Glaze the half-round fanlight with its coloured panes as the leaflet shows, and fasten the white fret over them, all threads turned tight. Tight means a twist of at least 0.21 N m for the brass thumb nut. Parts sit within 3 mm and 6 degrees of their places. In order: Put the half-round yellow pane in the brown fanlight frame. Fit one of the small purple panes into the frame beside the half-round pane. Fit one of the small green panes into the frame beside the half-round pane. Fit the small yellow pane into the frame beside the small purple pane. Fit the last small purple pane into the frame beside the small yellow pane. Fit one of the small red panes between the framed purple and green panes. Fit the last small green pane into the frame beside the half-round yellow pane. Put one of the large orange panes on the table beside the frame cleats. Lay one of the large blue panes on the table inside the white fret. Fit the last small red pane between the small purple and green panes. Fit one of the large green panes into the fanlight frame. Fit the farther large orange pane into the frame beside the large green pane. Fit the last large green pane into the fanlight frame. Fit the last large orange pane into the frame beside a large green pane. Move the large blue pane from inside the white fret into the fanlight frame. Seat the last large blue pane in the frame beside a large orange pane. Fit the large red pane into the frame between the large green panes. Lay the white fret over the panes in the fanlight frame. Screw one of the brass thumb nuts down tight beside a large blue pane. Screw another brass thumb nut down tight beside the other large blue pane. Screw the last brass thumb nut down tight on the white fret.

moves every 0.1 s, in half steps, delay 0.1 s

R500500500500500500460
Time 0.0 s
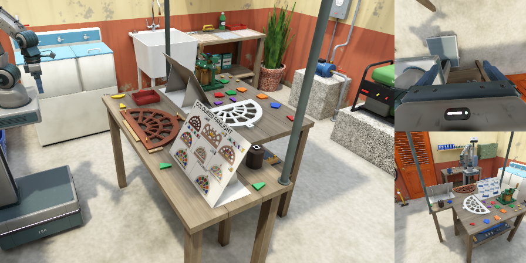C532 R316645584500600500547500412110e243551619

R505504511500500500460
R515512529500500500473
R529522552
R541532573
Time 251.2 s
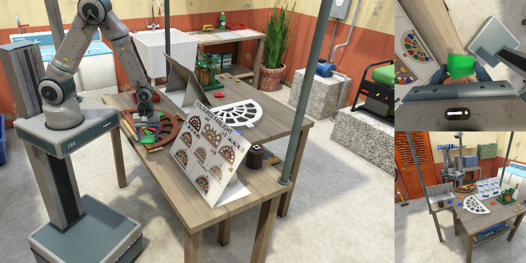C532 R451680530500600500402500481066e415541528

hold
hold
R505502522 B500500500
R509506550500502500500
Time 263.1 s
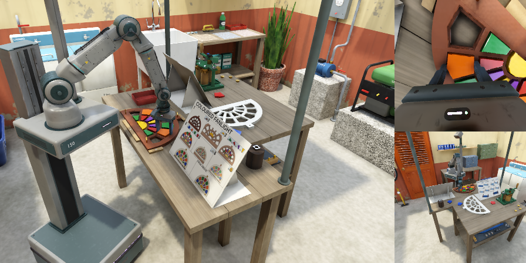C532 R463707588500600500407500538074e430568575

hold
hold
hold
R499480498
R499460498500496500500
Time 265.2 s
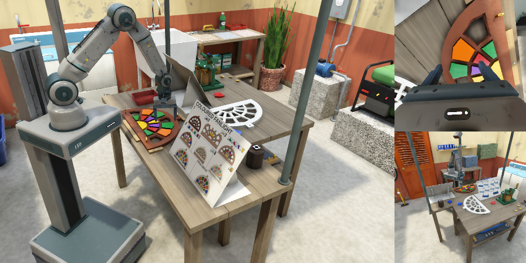C532 R466690596500600500402500483089e429555569

B546503572
B549503577
R498500501 B550504580
B549504577
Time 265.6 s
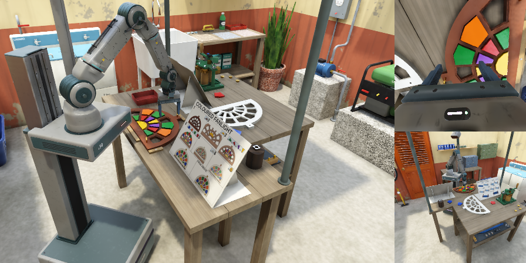C532 R469690609500600500406500465089e437555575

B546503572
R500500500 B541503562
B534502552
R500500500 B525501540
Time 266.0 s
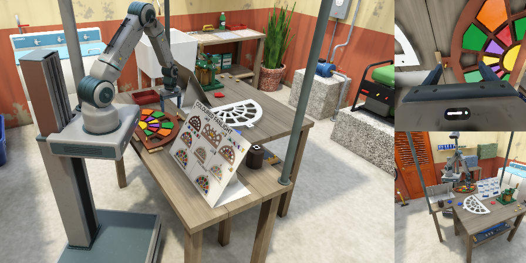C532 R469691626500600500416500445089e446555587

R499500498 B516501524
R501498498 B507501511
R501500498
hold
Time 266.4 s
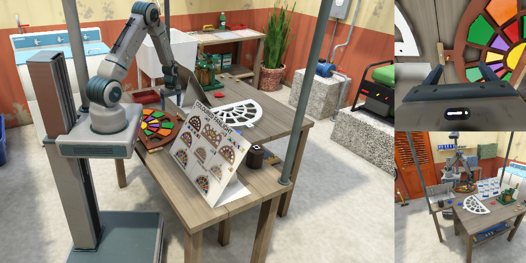C532 R469691629500600500419500442089e448555589

hold
hold
R519500492500494500500 B500500500
R538500486500484500500
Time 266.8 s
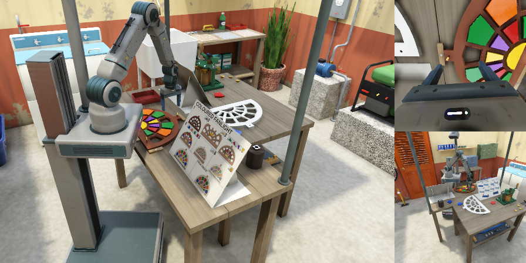C532 R470691628500600500419500441089e449556588

R561502479500474500500
R573502473500464500500
R582502468500454500500
R587500469500448500500
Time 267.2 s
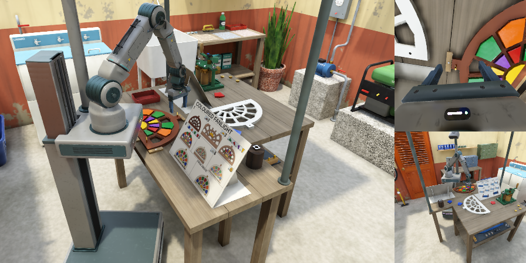C532 R484691623500600500436500423089e459557583

R585502470500444500500
R581502471500442500500
R579502471498440499500
R577500472498438499500
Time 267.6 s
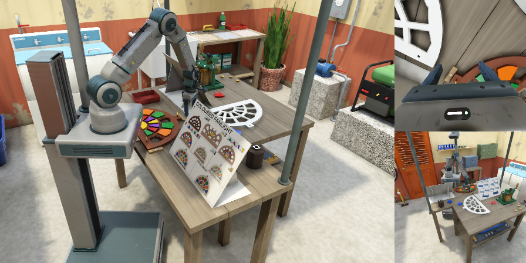C532 R501691617500600500472500404089e471561574

R575502473500438500500
R575502471500438500500e557528447
R575502471500438500500
R573500473500438500500
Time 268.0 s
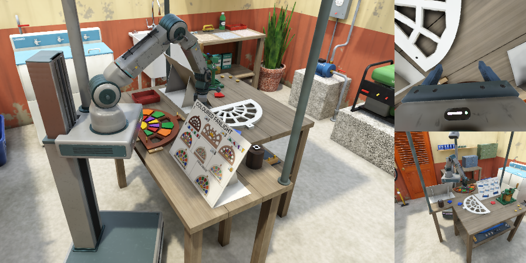C532 R514692613500600500510500401089e480565567

R573500473500438500500
R573502473498440501500
R575502473498440501500
R575502473500440500500
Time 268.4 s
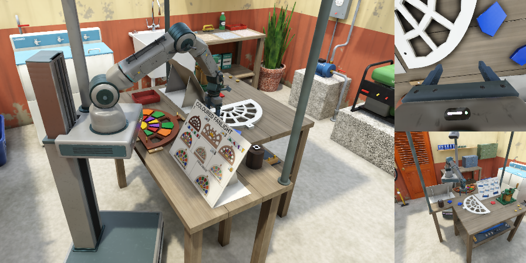C532 R531692607499600499556500417089e491574556

R579502470500440500500
R580504469500442500500
R581510471500446500500
R579516471499450498500
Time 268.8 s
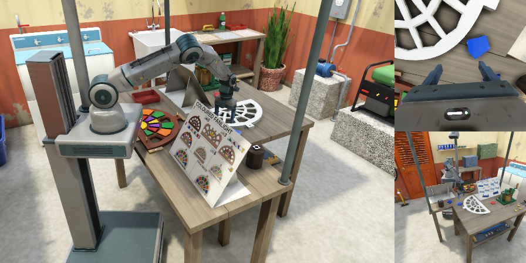C532 R548693601499600500584500446089e498584549

R570524474499458498500
R559532480500466500500
R540540486500478500500
R524540490500488500500
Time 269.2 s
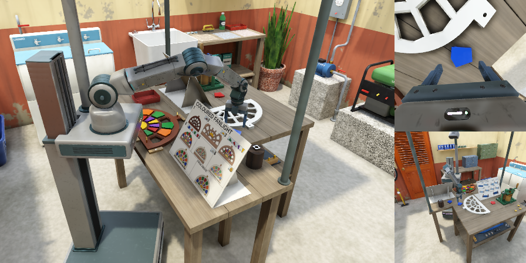C532 R560699597499600500595501468089e502596547

R511526496501494498500
hold
hold
hold
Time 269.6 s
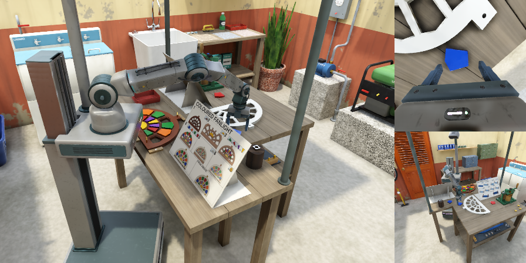C532 R561703596500600500596500471089e503599547

hold
hold
hold
R499498502
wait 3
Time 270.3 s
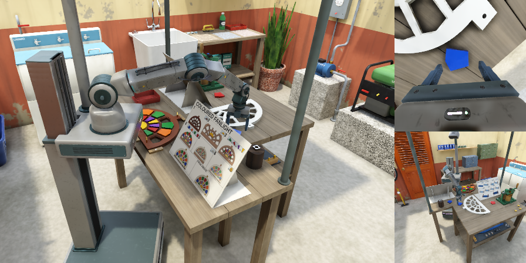C532 R561702597500600500596500471089e503599547

R492510507
R486522515
R487534512
R495536506
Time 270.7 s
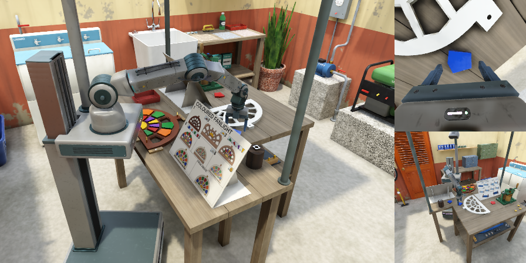C532 R559705598500600500596500471089e503600548

R500532500
R502522499e504520499
R500512500e505516496
Re501504498
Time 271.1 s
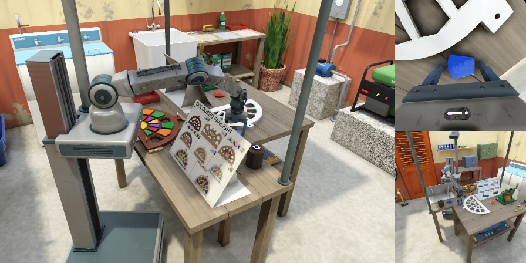C532 R559711599500600500596500471089e503604549

hold
R500500500500500500466
R500500500
hold
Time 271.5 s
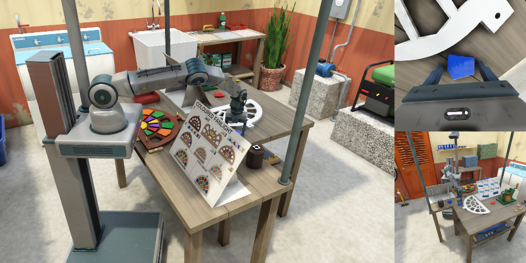C532 R559711599500600500596500471069e504605549

hold
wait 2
R498478501
R494452502
R477426507500506500500
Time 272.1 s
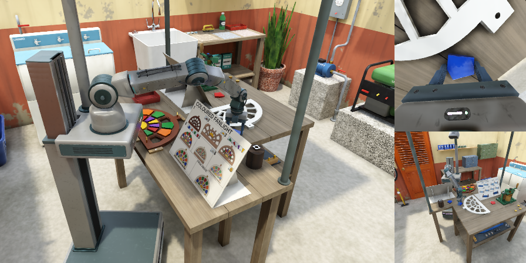C532 R559710599500600500596500471066e503604549

R454420512500510500500
R422432524500514500500
R397452532500516500500
R381476536499518502500e464428519
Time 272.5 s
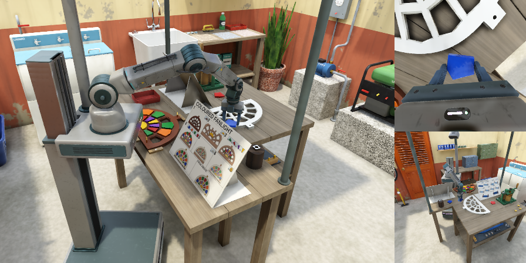C532 R550696601501600500594499465066e499588548

R380490537499520502500e464440526
R380500537501524502500e463448535
R380500537500524500500e457450543
R380500537500524500500
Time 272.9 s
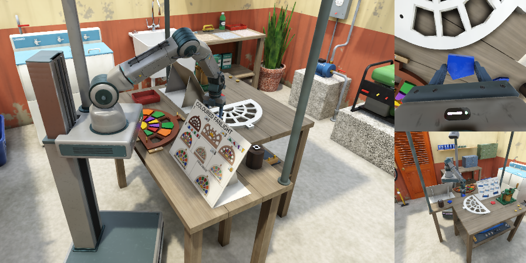C532 R523693610500600500587500450066e489572556

R381498536500524500500
R381498536501526502500
R380498537500528500500
R381500536500528500500
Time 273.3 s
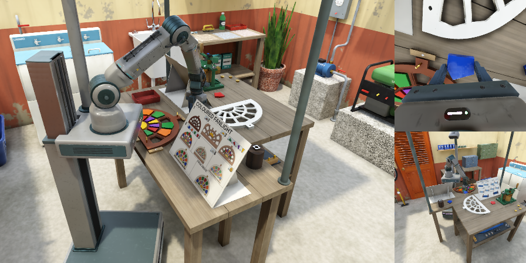C532 R499693617500600500576500435066e478564567

R380500537500526500500
R381500536501526502500
R381498536502526499500
R380498537502526499500
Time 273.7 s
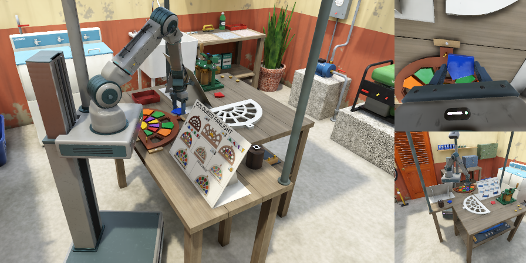C532 R475693624500600500562500422066e464559580

R378498538500524500500
R380500537501524502500
R380500537501524502500
R378498538501522502500
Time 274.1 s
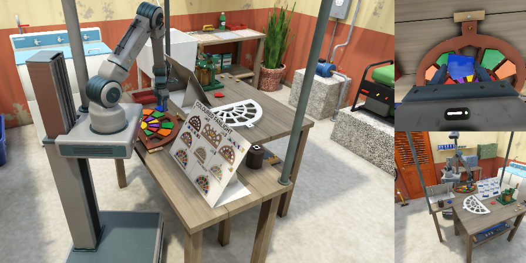C532 R450693632500600500548500412066e447556590

R377500536500520500500e422500539
R385506535500518500500
R394512530500514500500
R414522526502512501500
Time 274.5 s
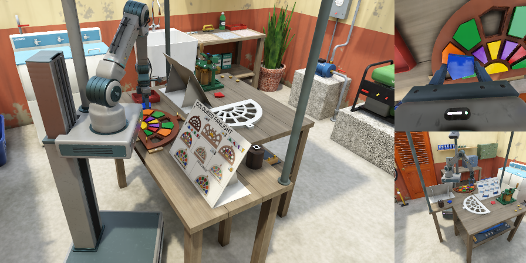C532 R426694639500600499535499406066e432558598

R433532521502508501500
R458538513500506500500
R477536507
R490524503
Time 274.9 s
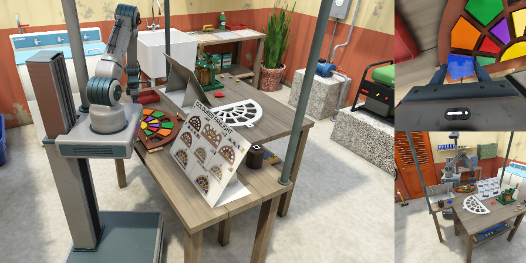C532 R414700642500600499530499404066e424563604

hold
hold
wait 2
R501500498
R501504498
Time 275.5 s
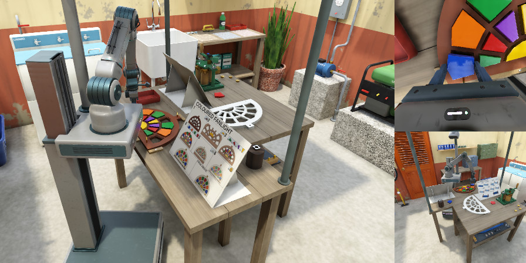C532 R414702643500600500530500404066e423564605

R503508495
R503510497
R503510497
R501510498
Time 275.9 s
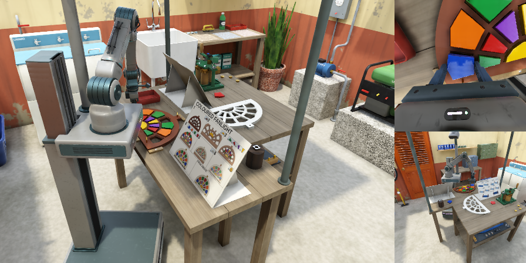C532 R414704642500600500530500405066e423565606

R501512498
R499512498
R500510500
R500506500502502499510
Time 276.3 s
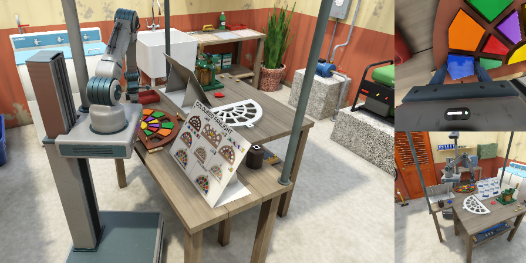C532 R414707642500600500530500404066e423567607

R500504500500502500505
R499502498500500500500
hold
hold
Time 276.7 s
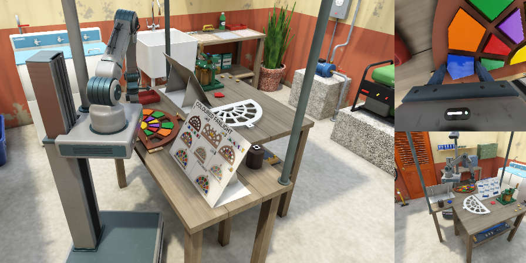C532 R414707642500600500529500404071e423567608

hold
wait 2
R502476499
R508454500500498500500
R532436494500488500500
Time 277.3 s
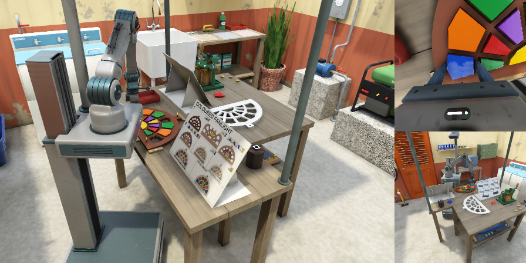C532 R414706642500600500529500404071e423567607

R561436488500480500518
R591450484500470500500
R608470484500466500500
R614488482498462501500e599502461
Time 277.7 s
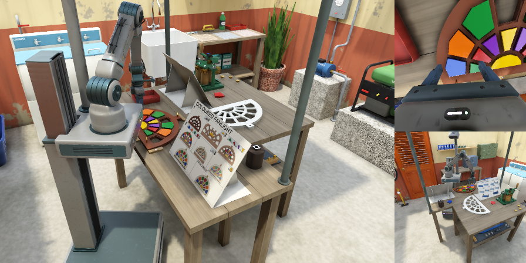C532 R428693640500600500544500410089e437557596

R614496484498458501500
R612500482498456501500
R610500483500456500500
R605500482500454500500
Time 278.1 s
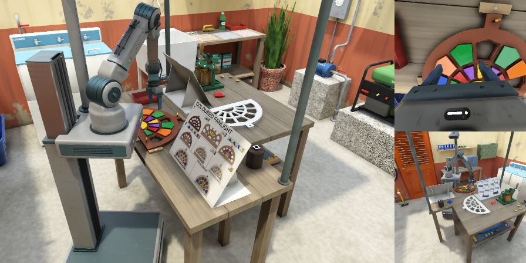C532 R448693637500600500566500425089e452559590

R605500480499452498500
R603500475499450498500
R600500471500450500500
R598500466498450501500
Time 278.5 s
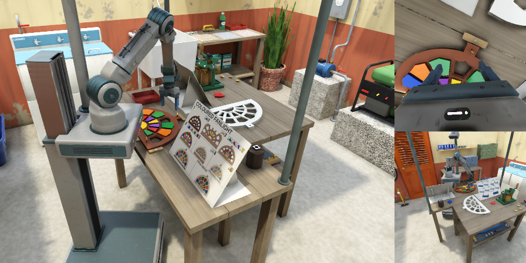C532 R472692632500600500589500455089e470563578

R597500462498450501500e565522440
R591500457500450500500e560522436
R589500450500448500500e553520434
R586500446499448498500e546520433
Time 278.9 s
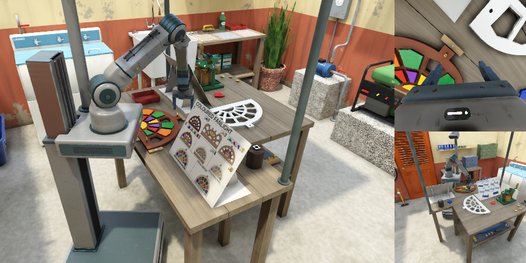C532 R491693624499600500599501489089e482568565

R583500443499448498500e544518432
R579500438500450500500
R577500432498450501500
R574500427498450501500
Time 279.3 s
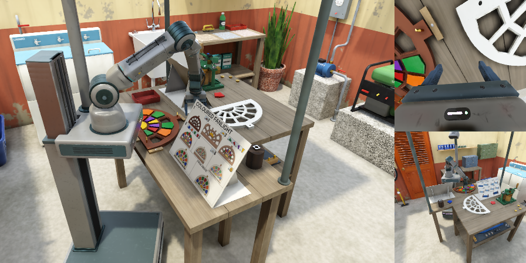C532 R508692613500600500597500525089e491572551

R569500424500450500500
R567500419500450500500
R564500415500450500500
R561502412498452501500
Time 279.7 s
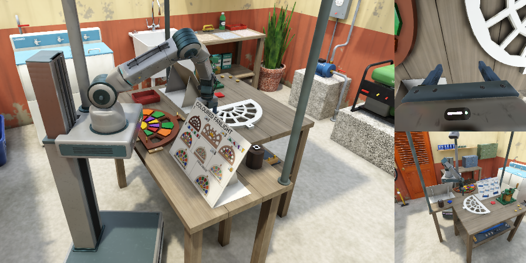C532 R520692599500600500585500553089e494574539

R560500408498454501500
R561500406500456500500e508522418
R563500405500458500500e506526419
R564506407500462500500
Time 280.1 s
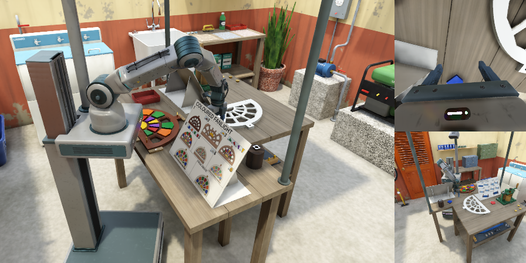C532 R534693579500600500560500580089e497579519

R559512413500466500500
R551522421500472500500
R543532435498476501500
R529540458498484501500
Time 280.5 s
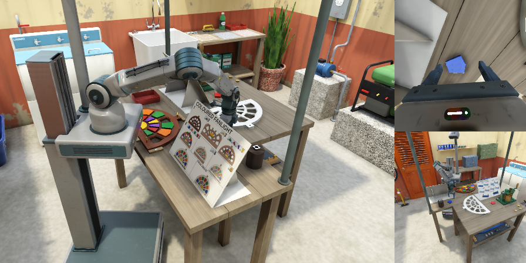C532 R546696562500600500540500592089e498586508

R516542476500492500500
R505530490
R501512496499498498500
R500500500
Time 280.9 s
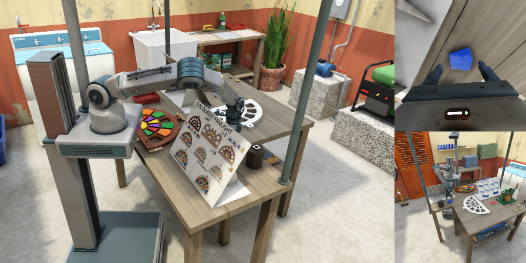C532 R549703557500600500535500594089e500590507

hold
R501502502
R499512504
R498524507500498500500
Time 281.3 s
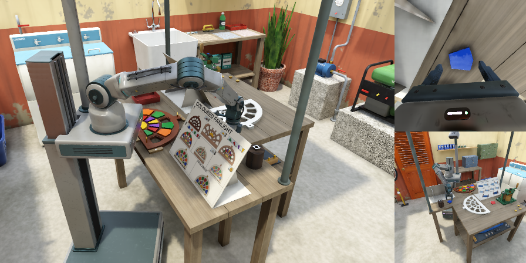C532 R549703557500600500534500594089e500591508

R498532507500496500500
R499532504
R501526502
R500518500
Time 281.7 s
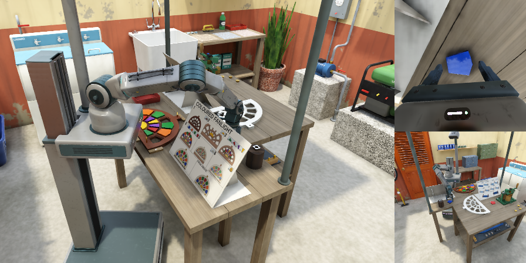C532 R549709559500600500533500595089e502595509

hold
hold
hold
R500500500500500500466
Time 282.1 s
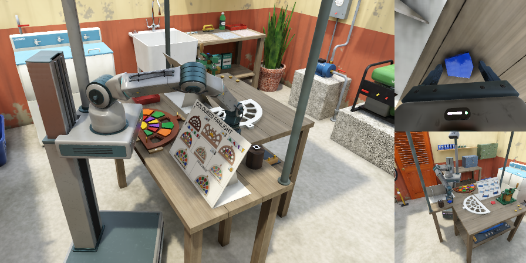C532 R549711558500600500532500595089e502595510

hold
hold
hold
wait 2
R498478501500502500500e495490489
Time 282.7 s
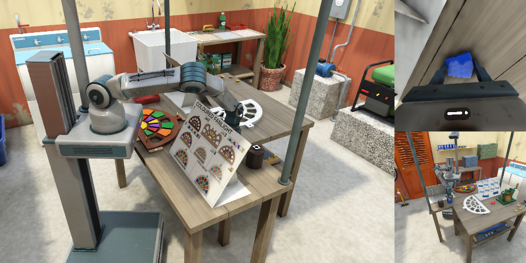C532 R549711558500600500532500595066e502595510

R498454501500506500500
R498428499502520499500
R494418495502536499500
R490414495500550500500
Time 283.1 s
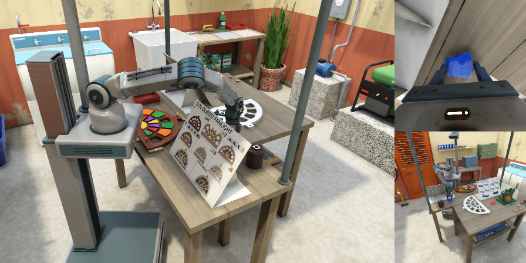C532 R548699558501600500545499589066e498587507

R486416496500558500500
R484420496500562500500
R486422494500564500500
R483426493501566502500
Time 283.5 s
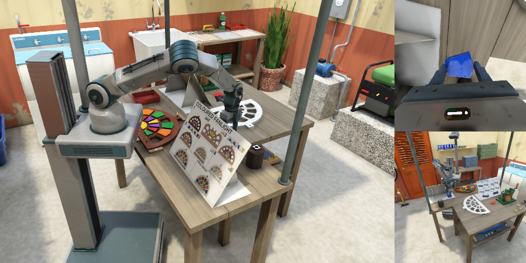C532 R546684557501600500574500567066e494576508

R483430491502566501500
R481432491502566499500e461444502
R481432491500568500500e460446506
R479432494500568500500e459446510
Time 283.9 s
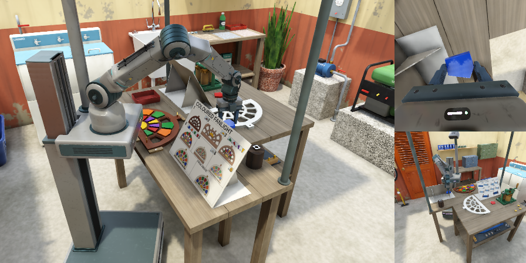C532 R542670555501600500597499526066e486563509

R481434493500568500500
R481434491500568500500
R481434491500566500500
R481430491500566500500
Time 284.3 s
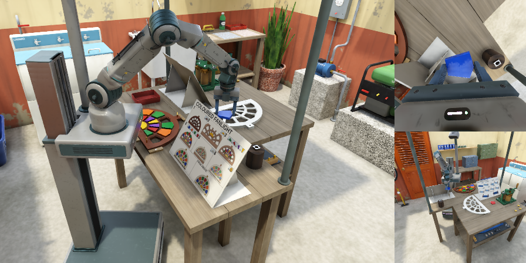C532 R538655554500600500596500472066e474550513

R479428492500566500500
R478426490502564499500
R476426491500562500500
R478426490501556502500
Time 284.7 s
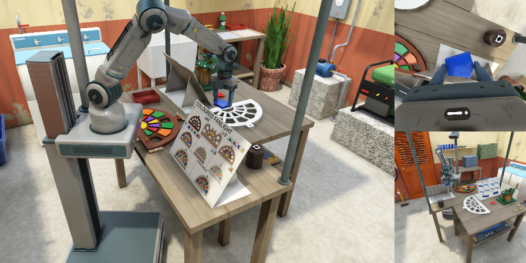C532 R533640551501600500574499432066e463540516

R479428492501550502500
R481434491500540500500
R483444493500530500500
R491466497500516500500
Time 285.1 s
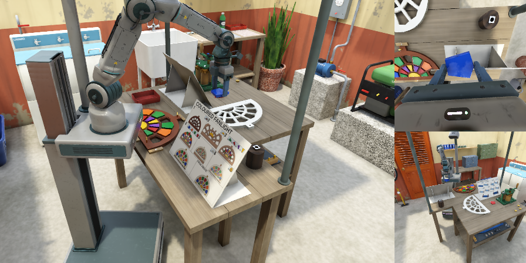C532 R530627550500600500550500414066e454535519

R498488499
hold
R500500500500500500500
hold
B494500503
